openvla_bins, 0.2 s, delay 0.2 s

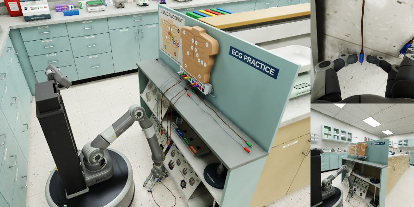R 28 628 1879, 1 83 56, -77 37 -52, 22, tips 0 -24 158, 30 123 158, 0 21 160, -30 124 157. Base. Camera 1580, -2 -83 -56

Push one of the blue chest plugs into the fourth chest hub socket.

128 128 128 128 128 128 37 128 128 128 128 127 129 128 128 128 128 128 128 128 128 128
